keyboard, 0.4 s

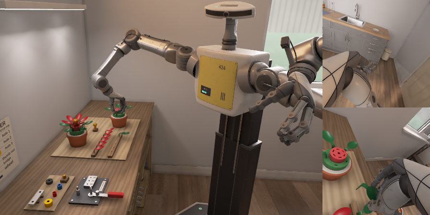R -265 599 1447, 0 100 -4, 81 3 58, 17, tips 15 28 135, 26 75 136, 6 48 125, -11 66 132. L 256 238 540, -77 63 -11, -25 -13 96, 104, tips 9 10 133, 25 -112 135, 6 -113 135, -11 -113 131. Base. Camera 785, 1 37 93, 100 -2 0

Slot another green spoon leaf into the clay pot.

R> a16 r6 w32 e17 x15
